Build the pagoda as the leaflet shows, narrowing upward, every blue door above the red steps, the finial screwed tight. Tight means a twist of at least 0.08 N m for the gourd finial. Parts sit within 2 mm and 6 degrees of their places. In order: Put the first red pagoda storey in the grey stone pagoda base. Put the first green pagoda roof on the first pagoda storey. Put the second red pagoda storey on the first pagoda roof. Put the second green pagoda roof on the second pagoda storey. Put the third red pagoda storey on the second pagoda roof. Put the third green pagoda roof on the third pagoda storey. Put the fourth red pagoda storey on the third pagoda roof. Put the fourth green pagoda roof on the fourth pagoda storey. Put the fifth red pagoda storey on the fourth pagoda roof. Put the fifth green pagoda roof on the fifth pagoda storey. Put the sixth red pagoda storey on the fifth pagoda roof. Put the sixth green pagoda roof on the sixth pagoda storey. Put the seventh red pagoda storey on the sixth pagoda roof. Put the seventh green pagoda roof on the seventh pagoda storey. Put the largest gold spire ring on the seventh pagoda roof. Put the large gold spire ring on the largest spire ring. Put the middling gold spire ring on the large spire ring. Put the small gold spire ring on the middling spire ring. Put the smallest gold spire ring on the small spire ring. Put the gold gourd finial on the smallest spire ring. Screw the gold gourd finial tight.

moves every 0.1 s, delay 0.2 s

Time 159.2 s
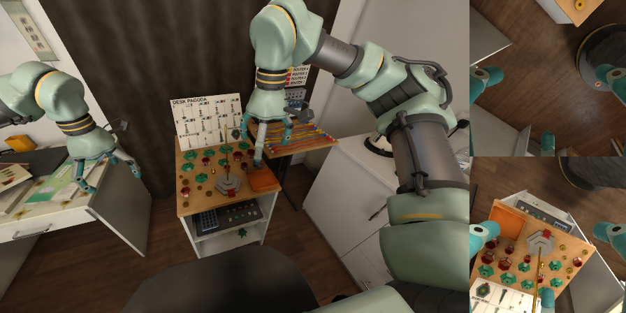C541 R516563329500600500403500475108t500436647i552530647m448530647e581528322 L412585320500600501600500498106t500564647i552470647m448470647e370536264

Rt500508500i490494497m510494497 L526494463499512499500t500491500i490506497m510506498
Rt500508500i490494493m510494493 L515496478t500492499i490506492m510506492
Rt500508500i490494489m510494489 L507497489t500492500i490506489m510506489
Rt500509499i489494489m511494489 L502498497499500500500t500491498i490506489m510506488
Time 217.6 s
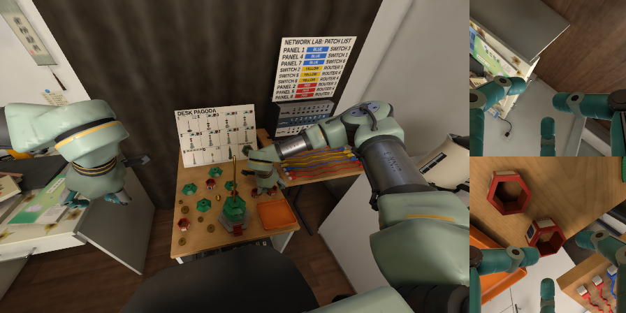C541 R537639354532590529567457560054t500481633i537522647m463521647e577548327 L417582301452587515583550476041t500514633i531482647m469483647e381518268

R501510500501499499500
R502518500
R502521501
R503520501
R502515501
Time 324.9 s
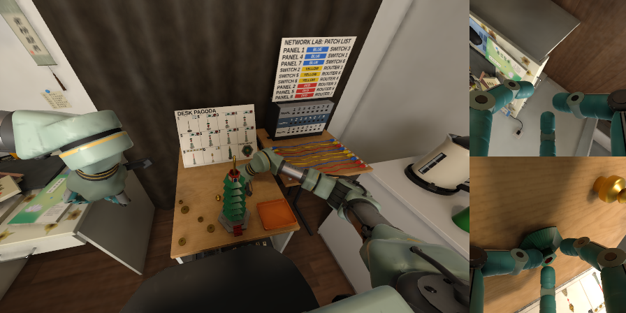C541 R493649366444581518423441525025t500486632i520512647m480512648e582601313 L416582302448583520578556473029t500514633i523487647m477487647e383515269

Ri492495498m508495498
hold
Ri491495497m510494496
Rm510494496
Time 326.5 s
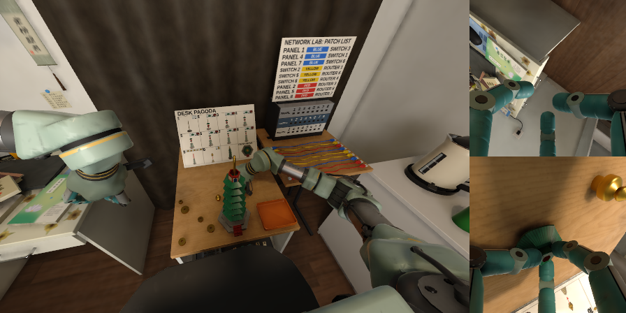C541 R493647366444581518423441525013t500485633i513506649m487506649e583600313 L416582302448583520578556472029t500514633i523487647m477487647e383515269

R503449493500499500500
R506438488500497500500
R508432485500488499500
R509433484499478499500
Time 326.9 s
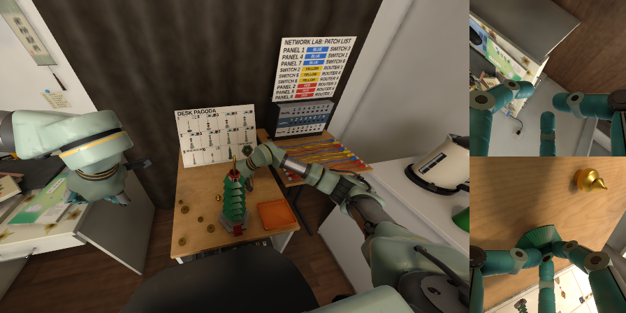C541 R493638365444581518423441525013t500485633i513506649m487506649e584596314 L416582302448583520578556472029t500514633i523487647m477487647e383515269

R509437485499468499500
R509441485499463500500
R508445485500460500500
R508446486500458500500
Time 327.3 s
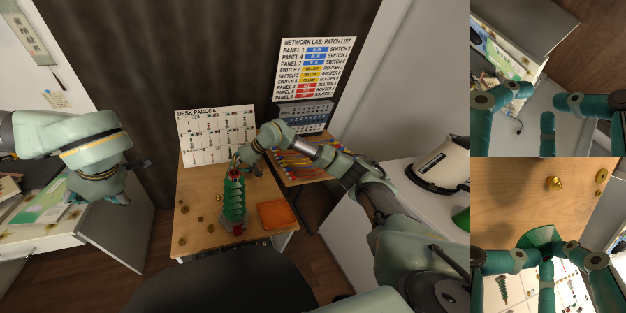C541 R496616360442582507419442509013t500485633i513506649m487506649e588583319 L416582302448583520578556473029t500514633i523487647m477487647e383515269

R507448486500457500500
R506449486499457500500
R505451485500457500500
R505451484500456500500
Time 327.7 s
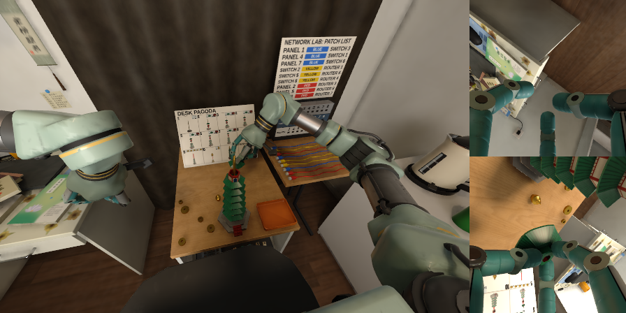C541 R499596354448582476426442466013t500485633i513506649m487506649e582564325 L416582302448583520578556472029t500514633i523487647m477487647e383515269

R505452483500456500500
R504452482500456500500
R503451479500457500500
R502451476501458500500
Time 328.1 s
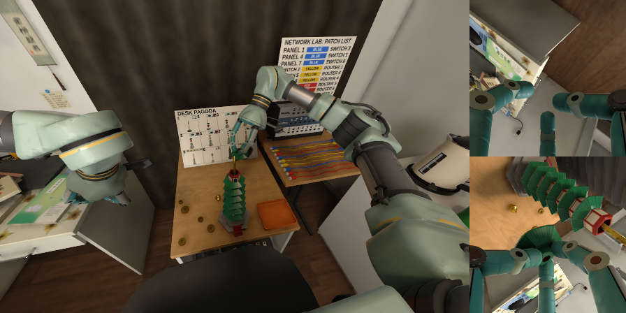C541 R502580348466581453452442434013t500485633i512506649m487506649e570545329 L416582302448583520578556472029t500514633i523487647m477487647e383515269

R499452471501459500500
R494456466501460500500e460438484
R487469459500464500500e464448484
R482485456500469500500e470465488
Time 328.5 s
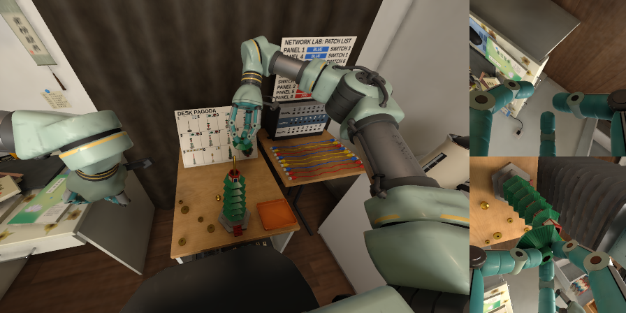C541 R503564340492582443488443419013t500485633i512506649m487506649e558525326 L416582302448583520578556473029t500514633i523487647m477487647e383515269

R483502462500480500500
R487511474500489500500
R494511486
hold
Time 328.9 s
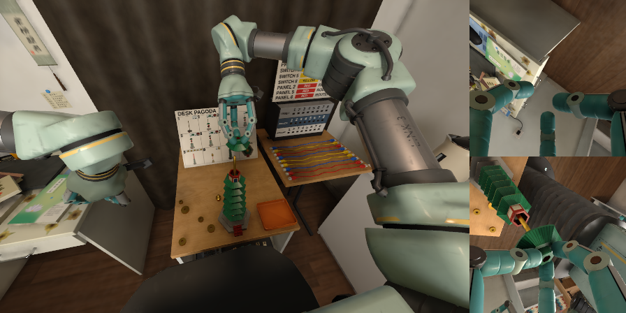C541 R499559329511582444514443419013t500485633i512506649m487506649e552516323 L417582302448583520578556473029t500514633i523487647m477487647e383515269

hold
hold
hold
hold
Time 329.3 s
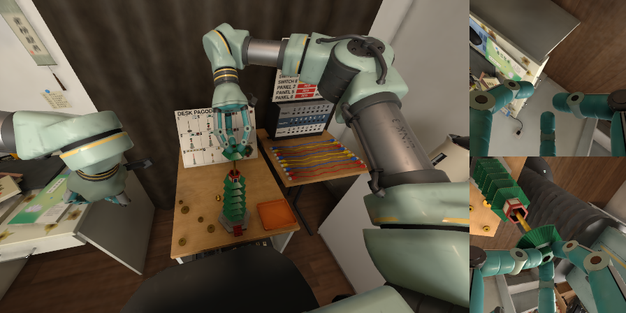C541 R497562325513582444517443420013t500485633i512506649m487506649e552519324 L416582302448583520578556472029t500514633i523487647m477487647e383515269

R501500499
R501501499
hold
hold
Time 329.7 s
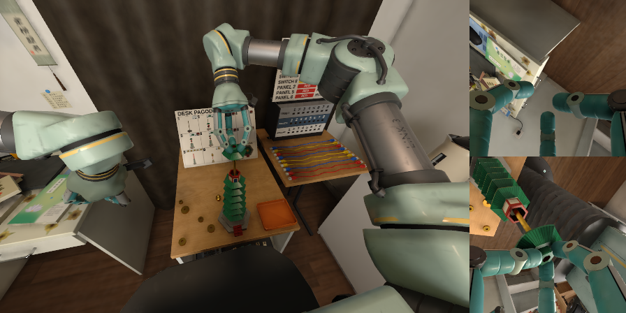C541 R497562325512582444517443420013t500485633i512506649m487506649e552519324 L416582302448583520578556473029t500514633i523487647m477487647e383515269

R501499498
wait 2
R501501498499500500500
R501503498498500500500
R501505498
R501507498498499499500
